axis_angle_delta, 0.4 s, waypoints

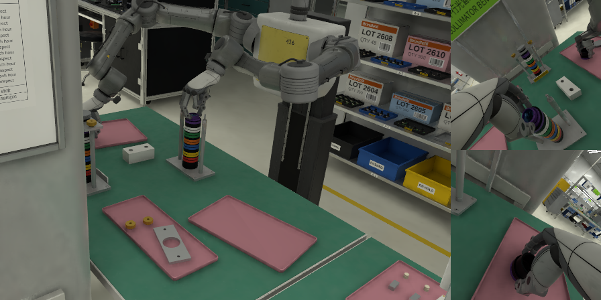R 695 -415 29, 0 0 -100, 92 -39 0, 52, tips 13 17 134, 25 84 135, 7 84 135, -11 44 71. L 512 -35 207, 0 0 -100, -100 8 0, 28, tips 15 -29 134, 26 -73 135, 7 -73 135, -11 -47 60. Base. Camera 1483 1000 755, -67 -61 -43, -70 71 9

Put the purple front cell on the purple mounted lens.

right position: 0.0 0.0 0.0; gripper: 4.8; thumb: 0.0 0.1 0.0; index: 0.0 -0.6 0.0; middle: 0.0 -0.2 0.0; ring: 0.0 0.0 0.0
left position: 0.0 0.0 0.2; gripper: 3.3; thumb: 0.0 0.3 0.0; index: 0.0 -0.3 0.0; middle: 0.0 -0.3 0.0; ring: 0.0 0.0 0.0
base: 0.0 0.0 0.0
